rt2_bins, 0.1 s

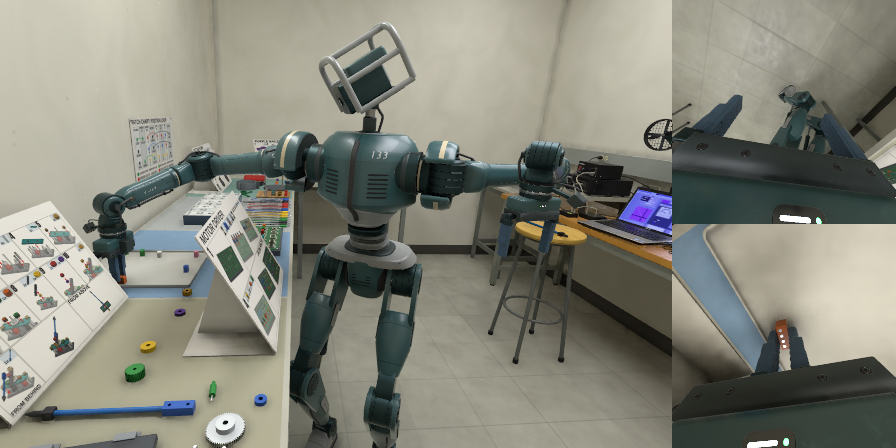R 391 -603 26, 0 0 -100, -95 -31 0, 14. L 161 426 224, 0 -1 -100, 66 -75 1, 110. Base. Camera 1048 316 500, -89 -35 -29, -38 92 5

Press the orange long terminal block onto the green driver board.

0 128 128 128 128 128 128 239 128 128 128 128 128 128 0 128 128 128
